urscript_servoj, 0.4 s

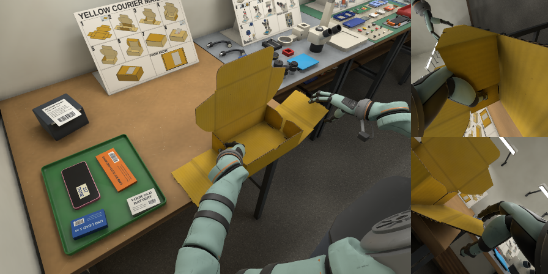R joints -4 34 -15 124 4 -36 39, 458 -232 71, 60 6 -79, 77 23 60, 70, tips 13 -2 105, 18 80 106, 4 80 105. L joints 32 46 -49 105 30 -28 -33, 523 109 38, 83 -1 -56, 0 100 -1, 0, tips 12 -33 103, 18 -42 105, 4 -42 104. Torso joints 230. Base. Camera 117 458 647, 57 -40 -72, -57 -82 0
servoj([-0.0693, 0.5880, -0.2613, 2.1662, 0.0700, -0.6316, 0.6767]) # right
rq_move(34) # right
set_thumb([0.013, -0.002, 0.105]) # right
set_index([0.018, 0.080, 0.106]) # right
set_middle([0.004, 0.080, 0.105]) # right
servoj([0.5592, 0.7946, -0.8502, 1.8410, 0.5173, -0.4868, -0.5759]) # left
rq_move(255) # left
set_thumb([0.012, -0.033, 0.103]) # left
set_index([0.018, -0.042, 0.105]) # left
set_middle([0.004, -0.042, 0.104]) # left
set_torso([0.230])
set_base([0.000, 0.000, 0.0000])

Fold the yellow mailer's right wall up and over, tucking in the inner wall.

servoj([0.0167, 0.5512, -0.2704, 2.1990, 0.1023, -0.7349, 0.6830]) # right
rq_move(23) # right
set_thumb([0.013, -0.004, 0.105]) # right
set_index([0.018, 0.082, 0.106]) # right
set_middle([0.004, 0.082, 0.105]) # right
servoj([0.5420, 0.7821, -0.8441, 1.8269, 0.4839, -0.4691, -0.5899]) # left
set_thumb([0.018, -0.068, 0.081]) # left
set_index([0.014, -0.015, 0.088]) # left
set_middle([0.004, -0.029, 0.096]) # left
set_base([0.000, 0.000, -0.0003])
